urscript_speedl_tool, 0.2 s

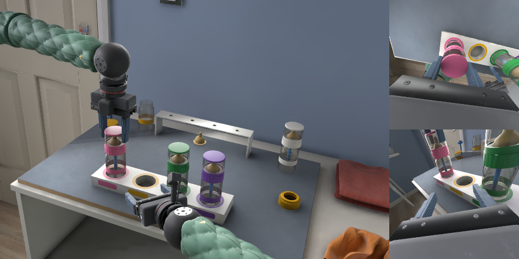R -83 601 808, -47 22 85, 88 0 48, 86. L -185 506 932, 0 100 0, 93 0 -37, 55. Base. Camera 675, 3 45 89, 100 -6 0

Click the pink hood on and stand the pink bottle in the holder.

speedl(in_tool([0.000, 0.000, 0.000, 0.00, 0.00, 0.00]), a=5) # right
rq_move(56) # right
speedl(in_tool([0.000, -0.001, 0.017, -0.02, 0.02, -0.04]), a=5) # left
rq_move(89) # left
set_base([0.000, 0.000, 0.00])
